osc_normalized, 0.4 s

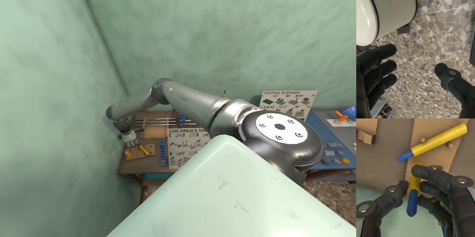R 585 -68 881, 0 1 -100, -97 26 0, 11, tips 0 -16 146, 23 4 144, 0 12 143, -23 5 145. L -193 316 524, -32 25 -91, 50 -77 -39, 50, tips 0 34 145, 23 -33 147, 0 -33 147, -23 -33 147. Base. Head -41 52. Camera 110 -49 1616, 46 -41 -78, -66 -75 0

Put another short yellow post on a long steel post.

[0.001, -0.014, 0.134, 0.000, 0.000, 0.000, 1.00, 0.000, 0.000, 0.000, 0.000, 0.000, 0.000, 0.000, 0.000, 0.000, 0.000, 0.000, 0.000, 0.000, 0.000, 0.000, 0.000, 0.000, 0.000, 0.21, 0.000, 0.000, 0.000, 0.000, 0.000, 0.000, 0.000, 0.000, 0.000, 0.000, 0.000, 0.000, 0.000, 0.000, 0.000, 0.000, 0.000]
